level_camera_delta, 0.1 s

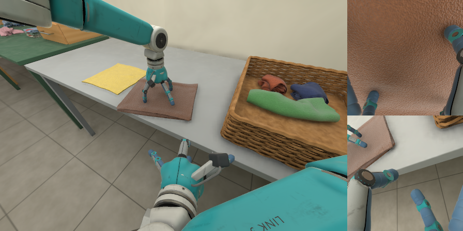R 36 285 148, 23 47 85, 8 86 -50, 27, tips 0 -21 123, 96 0 109, 0 20 123, -95 0 110. L -65 322 443, -1 100 1, -77 0 -63, 120, tips 0 67 123, 96 0 108, 0 -67 123, -93 0 111. Base. Head 13 46. Camera 341, 0 72 70, 100 0 0

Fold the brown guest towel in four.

R500500500500500500501t500500500i500500501m500500500r498500498 L502500499500500500499t500500500i500500500m500500500r496500497 B500500500
